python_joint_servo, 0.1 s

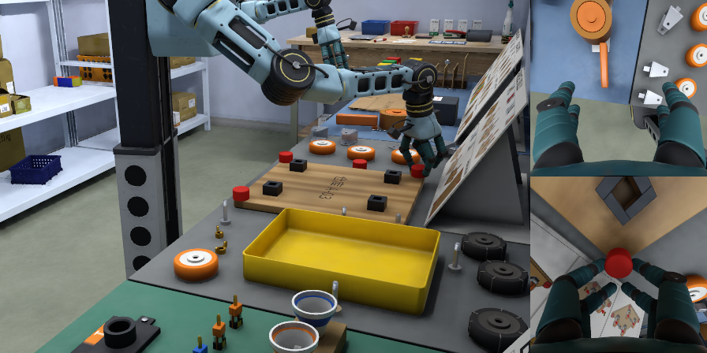R joints 46 9 -44 58 37 -79 -95, 596 -89 887, 18 13 -97, -58 82 0, 28, tips 19 -22 131, 19 22 131, -19 11 128, -19 -10 128. L joints -33 62 35 131 69 -86 107, 382 380 1036, 30 -8 -95, -11 -99 5, 112, tips 19 66 131, 19 -66 131, -19 -66 131, -19 66 131. Torso joints 803. Base. Camera 389 -1394 1316, -12 93 -34, 99 13 -1
right.servo_j([0.811, 0.153, -0.768, 1.021, 0.637, -1.370, -1.656])
right.gripper.move(0.028)
right.move_thumb(0.019, -0.022, 0.131)
right.move_index(0.019, 0.022, 0.131)
right.move_middle(-0.019, 0.011, 0.128)
right.move_ring(-0.019, -0.010, 0.128)
left.servo_j([-0.581, 1.088, 0.612, 2.281, 1.202, -1.493, 1.861])
left.gripper.move(0.112)
left.move_thumb(0.019, 0.066, 0.131)
left.move_index(0.019, -0.066, 0.131)
left.move_middle(-0.019, -0.066, 0.131)
left.move_ring(-0.019, 0.066, 0.131)
torso.move(0.803)
base.move(0.000, 0.000, 0.000)

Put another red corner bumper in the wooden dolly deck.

right.servo_j([0.809, 0.153, -0.768, 1.021, 0.637, -1.369, -1.656])
right.gripper.move(0.013)
right.move_thumb(0.019, -0.018, 0.130)
right.move_index(0.019, 0.017, 0.129)
left.servo_j([-0.580, 1.089, 0.611, 2.280, 1.202, -1.493, 1.861])
